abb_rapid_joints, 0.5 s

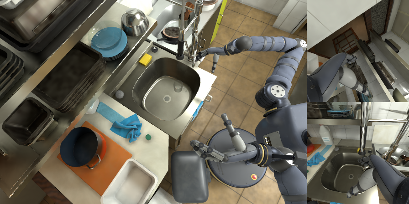R joints 95 138 -73 135 -91 59 -113, 296 -500 1119, 48 34 -81, 58 -82 0, 96, tips 15 -11 123, 21 104 125, 4 105 126, -12 106 121, -27 100 104. L joints 140 26 -90 114 -139 66 7, 467 -71 1499, 48 -86 17, -87 -50 -4, 96, tips 15 12 123, 21 -106 124, 4 -106 125, -13 -107 122, -28 -104 102. Torso joints 686. Camera 596 14 2018, 3 -37 -93, -98 18 -10
T_ROB_R: MoveAbsJ [94.7,138.1,-72.7,135.0,-91.2,58.6,-112.6], vmax, fine, tool0;
T_ROB_R: g_MoveTo 96.0;
T_ROB_R: Set_thumb [15.3,-11.5,123.3];
T_ROB_R: Set_index [20.9,104.4,124.7];
T_ROB_R: Set_middle [3.9,104.8,125.5];
T_ROB_R: Set_ring [-12.3,105.8,121.5];
T_ROB_R: Set_little [-26.9,100.2,104.4];
T_ROB_L: MoveAbsJ [140.5,25.8,-90.0,113.7,-139.0,65.7,6.7], vmax, fine, tool0;
T_ROB_L: g_MoveTo 96.0;
T_ROB_L: Set_thumb [15.0,12.0,123.1];
T_ROB_L: Set_index [21.1,-105.6,124.2];
T_ROB_L: Set_middle [4.0,-106.2,125.3];
T_ROB_L: Set_ring [-12.6,-106.9,121.5];
T_ROB_L: Set_little [-28.2,-104.4,102.2];
Set_torso [686.4];

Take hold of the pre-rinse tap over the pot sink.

T_ROB_R: MoveAbsJ [102.3,140.4,-75.2,123.9,-81.7,51.9,-118.6], vmax, fine, tool0;
T_ROB_R: Set_thumb [15.4,-11.0,123.4];
T_ROB_R: Set_index [21.0,104.6,124.2];
T_ROB_R: Set_middle [3.9,104.2,125.5];
T_ROB_R: Set_ring [-12.2,105.5,121.3];
T_ROB_R: Set_little [-27.7,103.6,102.9];
T_ROB_L: MoveAbsJ [140.5,25.8,-90.0,113.5,-138.8,65.6,6.5], vmax, fine, tool0;
Set_torso [685.5];
